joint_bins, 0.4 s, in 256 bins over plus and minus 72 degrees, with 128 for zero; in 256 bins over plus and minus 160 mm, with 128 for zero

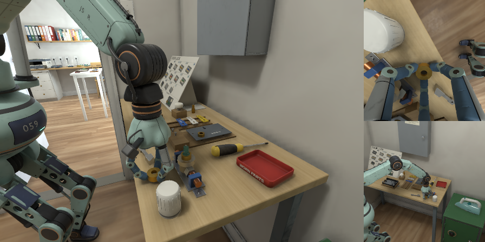R joints 22 55 71 4 46 -165, 542 -242 23, -1 0 -100, -76 65 0, 28, tips 0 -23 147, 19 10 147, -19 10 146. Torso joints 241. Camera 622 -576 296, -2 92 -38, 100 1 -3

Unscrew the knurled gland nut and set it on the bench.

128 130 127 128 127 128 24 128 128 127 128 127 127 129 127 127 128
